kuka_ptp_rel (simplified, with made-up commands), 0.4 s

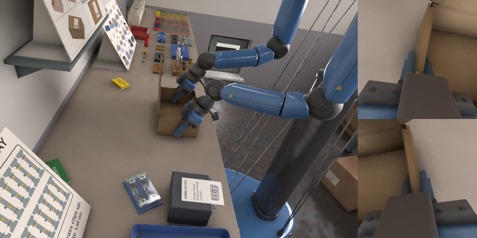R joints -11 -10 92 -6 -54 12, 466 -162 25, 49 1 -87, 2 -100 0, 14. L joints -28 -5 88 -16 -58 35, 461 69 25, 48 1 -87, 2 -100 0, 14. Torso joints 798. Base. Camera 575 788 623, -13 -79 -59, -99 4 15

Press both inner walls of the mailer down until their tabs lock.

R: GRIP(29.8)
L: PTP_REL {A1 -0.12, A2 0.05, A3 0.03, A4 -0.13, A5 -0.29, A6 0.17}
L: GRIP(80.7)
